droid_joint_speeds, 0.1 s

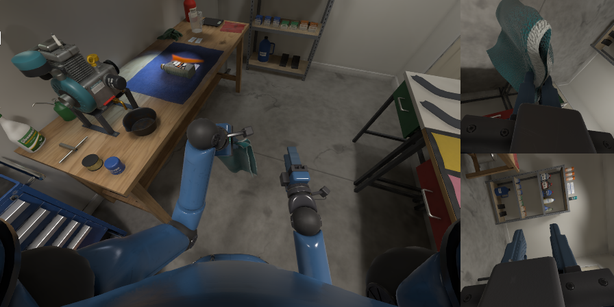R joints -4 -31 140 -11 -20 -80, 459 -206 900, 100 0 0, 0 0 100, 36. L joints -26 19 131 5 -113 114, 499 -12 907, 50 -34 -80, 85 0 53, 12. Torso joints 656. Base. Head 0 55. Camera 103 0 1412, 57 0 -82, 0 -100 0

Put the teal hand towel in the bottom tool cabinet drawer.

[0.02, 0.00, 0.00, 0.04, 0.01, -0.04, 0.62, -0.01, 0.00, 0.00, -0.01, 0.00, 0.00, 0.92, 0.000, 0.054, 0.095, 0.62, 0.00, 0.00]
